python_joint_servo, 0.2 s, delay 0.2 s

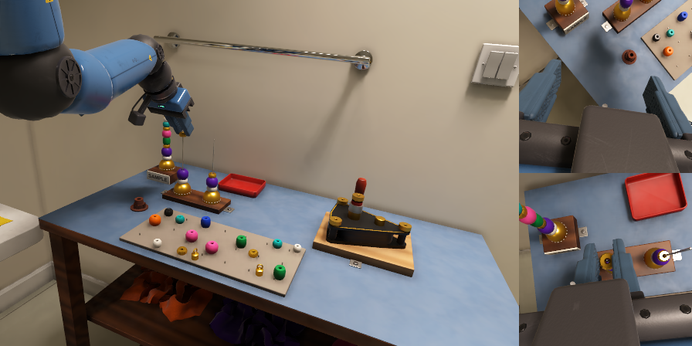R joints -22 7 92 -14 -61 21, 595 -61 192, 64 3 -77, 6 -100 0, 18. L joints 1 -11 119 28 -80 -43, 464 120 239, 45 -45 -77, -70 -71 0, 94. Torso joints 823. Camera -67 -547 399, 86 35 -36, 41 -91 10
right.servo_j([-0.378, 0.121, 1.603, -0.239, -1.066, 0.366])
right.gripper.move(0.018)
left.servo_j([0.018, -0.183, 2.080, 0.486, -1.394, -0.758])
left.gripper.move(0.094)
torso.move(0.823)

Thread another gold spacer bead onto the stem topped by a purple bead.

right.servo_j([-0.378, 0.136, 1.357, -0.281, -0.841, 0.438])
right.gripper.move(0.000)
